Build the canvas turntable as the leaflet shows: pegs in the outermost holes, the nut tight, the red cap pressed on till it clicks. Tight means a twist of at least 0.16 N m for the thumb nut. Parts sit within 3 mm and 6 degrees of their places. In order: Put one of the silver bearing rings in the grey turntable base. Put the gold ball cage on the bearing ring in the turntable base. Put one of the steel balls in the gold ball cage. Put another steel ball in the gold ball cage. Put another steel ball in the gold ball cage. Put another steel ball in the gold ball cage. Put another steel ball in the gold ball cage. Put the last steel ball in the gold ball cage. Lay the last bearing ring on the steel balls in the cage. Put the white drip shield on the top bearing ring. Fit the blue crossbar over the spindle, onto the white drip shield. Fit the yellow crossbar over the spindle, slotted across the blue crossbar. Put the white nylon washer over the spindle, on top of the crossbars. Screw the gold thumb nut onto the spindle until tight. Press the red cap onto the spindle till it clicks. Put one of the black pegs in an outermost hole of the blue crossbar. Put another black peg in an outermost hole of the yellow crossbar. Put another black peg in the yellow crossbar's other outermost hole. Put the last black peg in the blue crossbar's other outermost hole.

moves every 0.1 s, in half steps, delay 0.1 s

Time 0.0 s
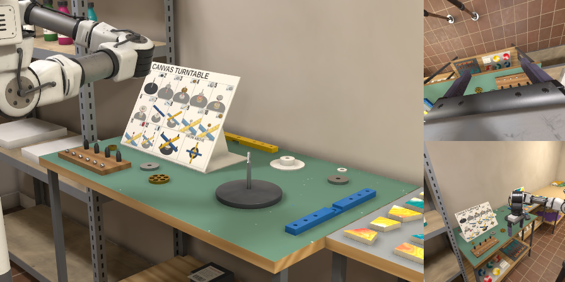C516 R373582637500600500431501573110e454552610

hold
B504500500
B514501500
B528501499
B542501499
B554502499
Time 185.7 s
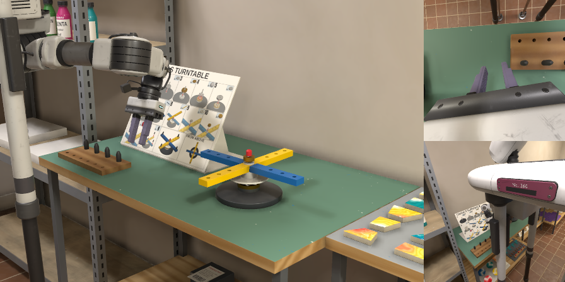C516 R441626675474589462419501558032e454553610

R441516539496502504500
R463510526497500503500e518512540
R482504514
hold
R500500500
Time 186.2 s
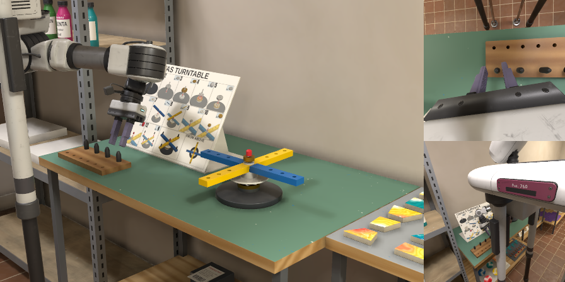C516 R427630684472587459419501558032e460558622

hold
hold
hold
R501516501
R503534503500502503500
R502548504
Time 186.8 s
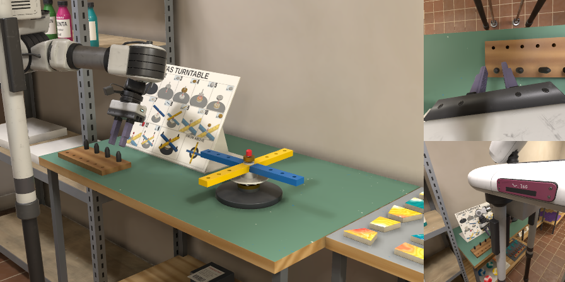C516 R427632685471587459419500558032e460560622

R503548503500500500500
R501538501
R500524500
R500512500
hold
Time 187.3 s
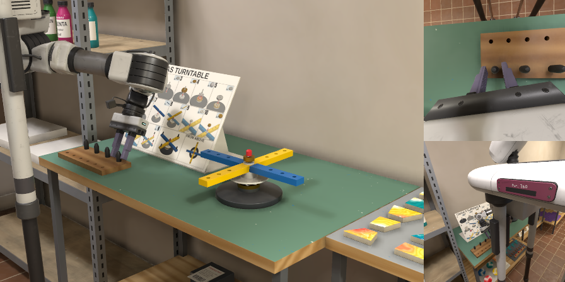C516 R428641685470586459419500559032e460565624

hold
R500500500500500500475
hold
hold
hold
hold
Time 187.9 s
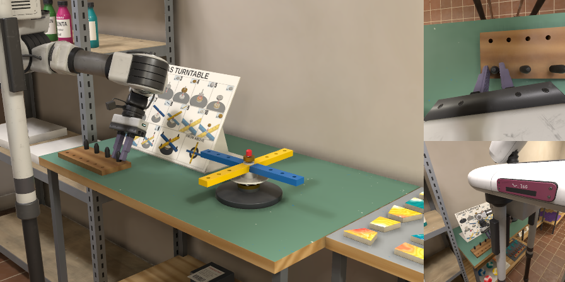C516 R428641685470586459419500559015e460565624

hold
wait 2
R500476500
R504454498500498500500
R522444488500486500500
R545450476500472500500e500442492
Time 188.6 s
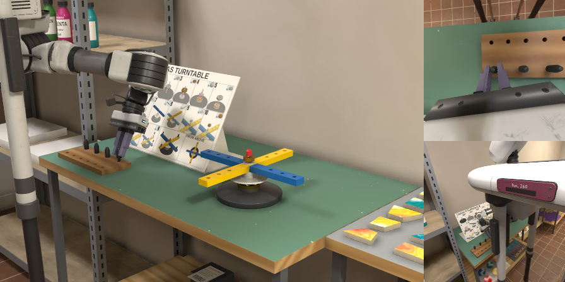C516 R429636685471587459418500558015e460561622

R574458462500454500500e498412496
R595466451500440500500e491408489
R607470443500432500500e482424475
R612472442499428499500e475444462
R613470440499428499500e469446456
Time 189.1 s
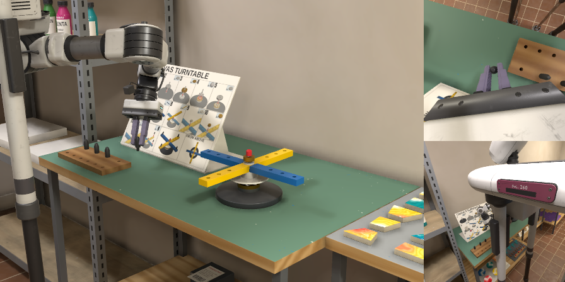C516 R450626674491587451401499516015e457542617

R612472442499428499500e463448451
R612472442501430499500e454458443
R609474445501432499500e451474437
R601478448500438497500
R588480456500444497500
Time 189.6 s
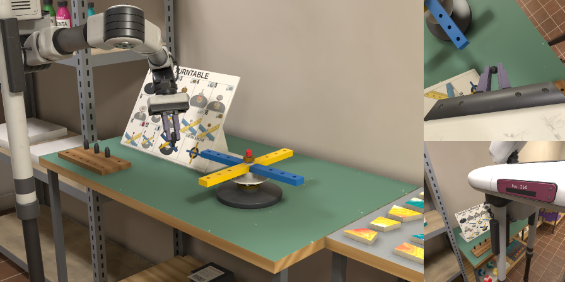C516 R477619660520587455410499457015e447533604

R573484464501454499500
R555488472500464500500
R539492481500476500500
R523496489501486499500
R511498494501494499500
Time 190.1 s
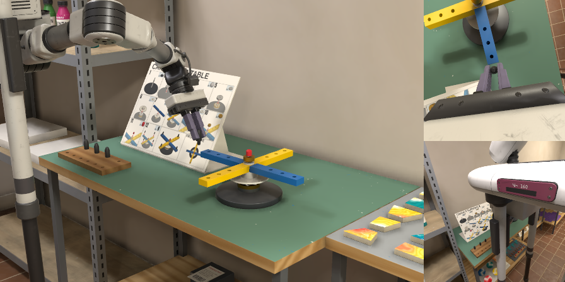C516 R492616652534587464428499431015e440530597

hold
hold
hold
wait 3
R511504491500498500500
R520506481
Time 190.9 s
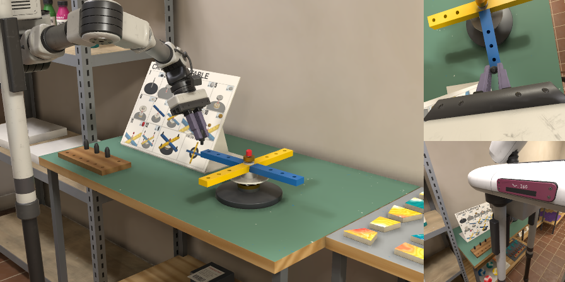C516 R493616651535587465429500430015e439530596

R524508473
R519508479
R511514488
R504518496e504504504
R501522499
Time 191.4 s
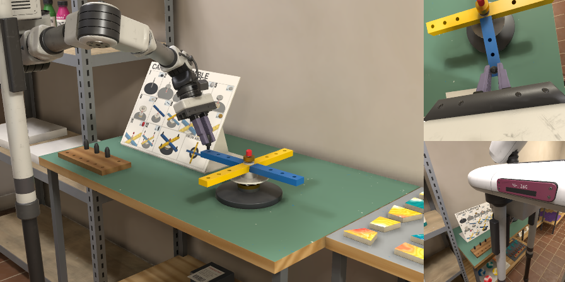C516 R497619647535587465429500429015e438532594

R500520500
R499514501
hold
hold
hold
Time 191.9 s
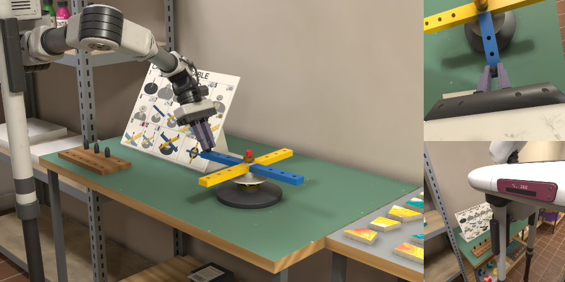C516 R497622647535587465429500429015e439533595

R500500500500500500514
hold
hold
hold
hold
hold
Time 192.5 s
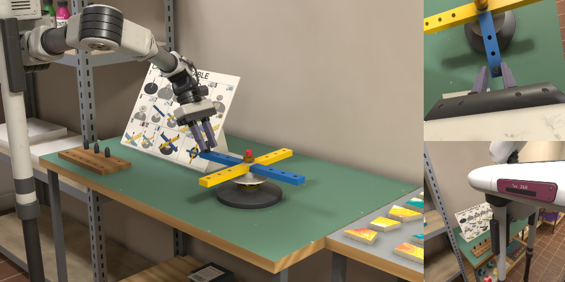C516 R497622647535587465429500429029e439533595

hold
hold
hold
R500476500
R497456503500500500503
